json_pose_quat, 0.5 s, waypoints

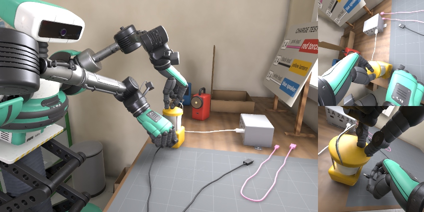R 559 -31 22, 6 17 -98, 94 -34 0, 0, tips 18 35 106, 19 55 107, 7 45 62, -10 43 56, -22 43 50. L 569 28 146, -26 4 -97, -76 -63 18, 0, tips 15 -37 125, 16 -57 126, 6 -44 74, -10 -40 66, -21 -39 59. Base. Camera 670 -646 351, -19 94 -29, 98 20 -1
{"right": {"position": [0.559, -0.031, 0.022], "rotation": [0.054, -0.814, -0.573, -0.075], "gripper": 0.000, "thumb": [0.018, 0.035, 0.106], "index": [0.019, 0.055, 0.107], "middle": [0.007, 0.045, 0.062], "ring": [-0.010, 0.043, 0.056], "little": [-0.022, 0.043, 0.050]}, "left": {"position": [0.569, 0.028, 0.146], "rotation": [0.039, 0.893, -0.430, -0.126], "gripper": 0.000, "thumb": [0.015, -0.037, 0.125], "index": [0.016, -0.057, 0.126], "middle": [0.006, -0.044, 0.074], "ring": [-0.010, -0.040, 0.066], "little": [-0.021, -0.039, 0.059]}, "base": [0.000, 0.000, 0.000]}

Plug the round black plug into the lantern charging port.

{"right": {"position": [0.562, -0.027, 0.024], "rotation": [0.045, -0.771, -0.633, -0.054], "thumb": [0.018, 0.046, 0.099], "index": [0.021, 0.044, 0.100], "ring": [-0.011, 0.044, 0.055]}, "left": {"position": [0.568, 0.028, 0.136], "rotation": [0.043, 0.892, -0.430, -0.133], "gripper": 0.005, "index": [0.014, -0.071, 0.128], "ring": [-0.010, -0.041, 0.066]}}
